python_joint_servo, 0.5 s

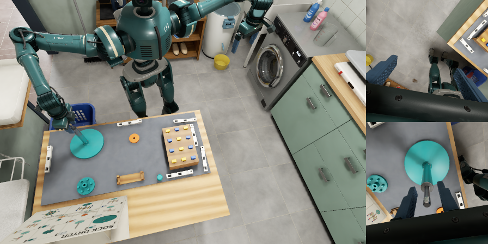R joints 63 121 -73 117 -81 78 119, 218 -539 218, 0 0 -100, -85 53 0, 40. L joints 139 53 -110 93 120 -109 39, 415 301 463, 0 0 -100, 0 -100 0, 110. Torso joints 481. Base. Camera 837 -418 1070, -35 34 -87, 59 80 7
right.servo_j([1.094, 2.110, -1.273, 2.044, -1.410, 1.359, 2.084])
right.gripper.move(0.040)
left.servo_j([2.426, 0.927, -1.914, 1.615, 2.089, -1.905, 0.687])
left.gripper.move(0.110)
torso.move(0.481)
base.move(0.000, 0.000, 0.000)

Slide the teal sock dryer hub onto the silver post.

right.servo_j([1.110, 2.022, -1.036, 1.887, -1.331, 1.575, 2.117])
right.gripper.move(0.082)
left.servo_j([2.427, 0.927, -1.914, 1.616, 2.089, -1.905, 0.688])
